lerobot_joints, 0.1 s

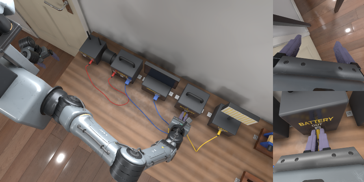R joints 25 119 -88 104 25 13 -83, 325 -677 938, 78 0 -63, 0 -100 0, 11. L joints -28 -8 -1 134 40 -108 11, 252 206 777, 4 -33 -94, -79 57 -23, 94. Torso joints 467. Base. Camera 21 -575 2110, 24 15 -96, 50 -87 -1
{"right_j1.pos": 24.6, "right_j2.pos": 118.8, "right_j3.pos": -88.0, "right_j4.pos": 104.1, "right_j5.pos": 25.3, "right_j6.pos": 12.8, "right_j7.pos": -82.9, "right_grip.pos": 11, "left_j1.pos": -28.2, "left_j2.pos": -7.9, "left_j3.pos": -1.0, "left_j4.pos": 133.9, "left_j5.pos": 40.0, "left_j6.pos": -108.3, "left_j7.pos": 11.1, "left_grip.pos": 100, "t1.pos": 467.0, "forward.pos": 0.0, "left.pos": 0.0, "turn_left.pos": 0.0}

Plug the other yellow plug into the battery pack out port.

{"right_j1.pos": 24.5, "right_j2.pos": 118.4, "right_j3.pos": -86.9, "right_j4.pos": 103.8, "right_j5.pos": 24.4, "right_j6.pos": 12.6, "right_j7.pos": -82.7, "right_grip.pos": 0, "left_j1.pos": -28.0, "left_j2.pos": -7.8, "left_j3.pos": -1.0, "left_j4.pos": 133.8, "left_j5.pos": 40.0, "left_j6.pos": -108.4, "left_j7.pos": 11.2, "left_grip.pos": 100, "t1.pos": 466.9, "forward.pos": 0.1, "left.pos": 0.0, "turn_left.pos": 0.0}
